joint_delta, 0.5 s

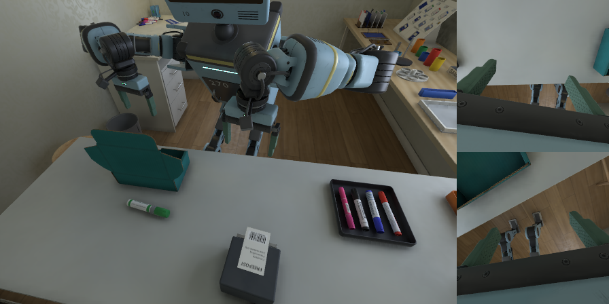R joints 143 46 -89 114 108 -98 70, 458 -195 936, 0 0 -100, 0 -100 0, 110. L joints 151 45 -97 97 110 -99 53, 521 243 976, 0 0 -100, 0 -100 0, 110. Torso joints 278. Base. Camera 907 372 1359, -63 -31 -71, -42 91 -2

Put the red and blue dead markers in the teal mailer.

R500499500499500500500500 L499499500499500500499500 B529432582
